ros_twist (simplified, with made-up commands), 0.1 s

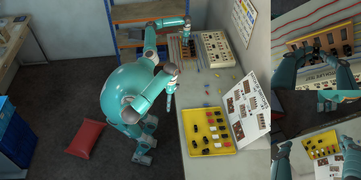R 320 -190 1153, 0 0 -100, 0 100 0, 126, tips 0 -75 146, 12 74 147, -12 74 147. L 291 654 908, 1 -3 -100, 14 99 -3, 16, tips 0 17 145, 12 -16 147, -12 -16 147. Base. Camera 484 -1022 2188, -28 62 -74, 95 28 -12

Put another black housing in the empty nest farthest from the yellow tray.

right_twist: {linear: {x: 0.000, y: 0.000, z: 0.000}, angular: {x: 0.00, y: 0.00, z: 0.00}}
right_gripper: {position: 0.126}
right_thumb: {thumb_x: 0.000, thumb_y: 0.000, thumb_z: 0.000}
right_index: {index_x: 0.000, index_y: 0.000, index_z: 0.000}
right_middle: {middle_x: 0.000, middle_y: 0.000, middle_z: 0.000}
left_twist: {linear: {x: -0.076, y: 0.242, z: -0.005}, angular: {x: 0.02, y: 0.00, z: 0.81}}
left_gripper: {position: 0.000}
left_thumb: {thumb_x: 0.000, thumb_y: 0.000, thumb_z: 0.000}
left_index: {index_x: 0.000, index_y: 0.000, index_z: 0.000}
left_middle: {middle_x: 0.000, middle_y: 0.000, middle_z: 0.000}
cmd_vel: {linear: {x: 0.000, y: 0.000}, angular: {z: 0.00}}
